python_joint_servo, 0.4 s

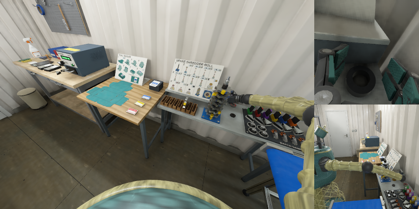R joints 99 45 37 54 31 -48 70, 1010 -486 16, 60 69 -41, 75 -66 0, 77. Torso joints 557. Base. Camera 135 8 615, 76 8 -65, 11 -99 0
arm.servo_j([1.733, 0.790, 0.647, 0.936, 0.546, -0.836, 1.215])
arm.gripper.move(0.077)
torso.move(0.557)
base.move(0.000, 0.000, 0.000)

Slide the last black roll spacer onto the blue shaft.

arm.servo_j([1.699, 0.785, 0.660, 0.919, 0.558, -0.839, 1.193])
